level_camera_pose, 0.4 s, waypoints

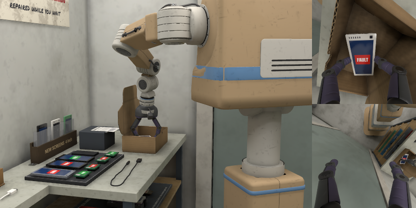R 462 -77 1516, 0 100 0, -96 0 -28, 126, tips 0 -74 146, 0 74 147. L -45 361 1545, -5 98 17, -97 -1 -25, 54, tips 0 32 146, 0 -39 146. Base. Camera 398, 0 14 99, 100 0 0
R616481629500600500404500472126t500500500i500500500 L489590636495598517403499475054t500500500i500500500 B500500500

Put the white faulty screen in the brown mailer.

L489595636495598517403499475039t500489497i500519497
